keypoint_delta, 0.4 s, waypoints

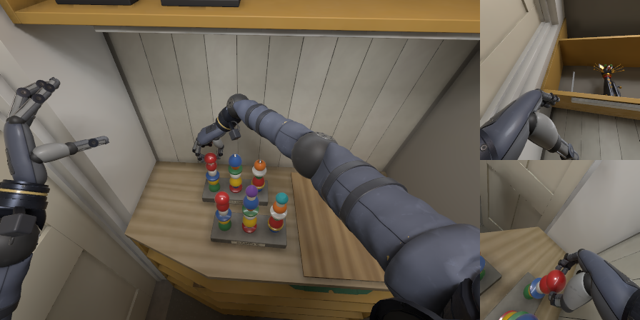R -106 567 541, 0 100 -1, -100 0 -9, 41, tips 15 19 124, 24 76 125, 6 75 125, -10 40 64, -22 39 57. L -293 233 327, 49 3 87, 48 82 -30, 96, tips 15 12 123, 21 -106 124, 4 -106 125, -13 -107 122, -28 -104 102. Camera 787, 0 73 68, 100 0 0

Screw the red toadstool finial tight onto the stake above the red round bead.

R501501499481500480518501523t501510498i499493499m500495499r500500496l501500497 L500500500
